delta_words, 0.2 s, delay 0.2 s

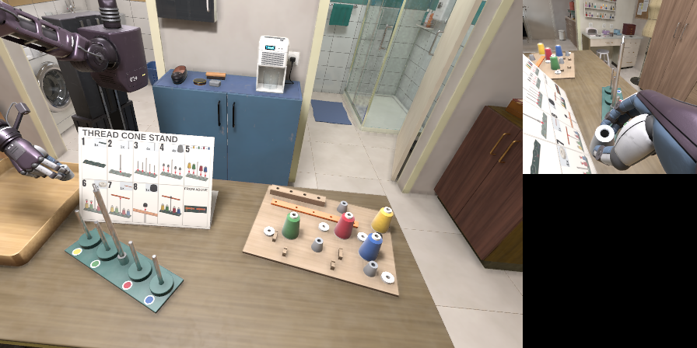R -494 467 572, 43 83 36, 64 0 -77, 21, tips 13 21 104, 20 54 105, 5 56 105, -8 35 47, -18 35 43. Base. Camera 1516, 5 61 79, 100 -7 0

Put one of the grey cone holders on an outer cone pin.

R right 4 down 1 near 1 tipaway 0 close 15t501517495i499492497m500491497r500500500l500500500 B502500501
